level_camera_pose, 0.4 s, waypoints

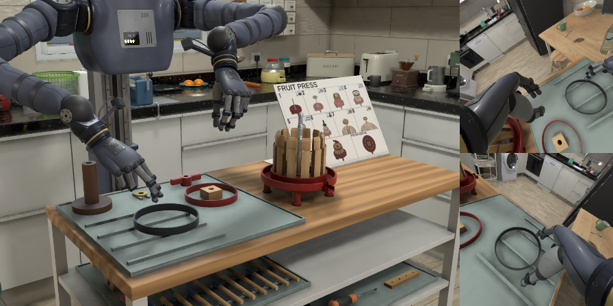R -207 398 1113, 20 95 23, 79 -2 -61, 96, tips 15 -12 123, 24 105 124, 7 106 125, -10 40 66, -21 39 60. L -22 267 1219, -20 97 -10, -50 -1 87, 26, tips 15 -26 124, 24 -67 125, 6 -67 125, -10 -40 66, -21 -39 59. Base. Camera 499, 0 27 96, 100 0 0
R448600528520595523579498439096t500500500i500500500m500500500r500500500l500500500 L495567555480597490450499587026t500500500i500500500m500500500r500500500l500500500 B500500500

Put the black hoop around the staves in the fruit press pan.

R450598521530592527566500425096i500499501 L478597544469591474435500576026i499499499m499500499
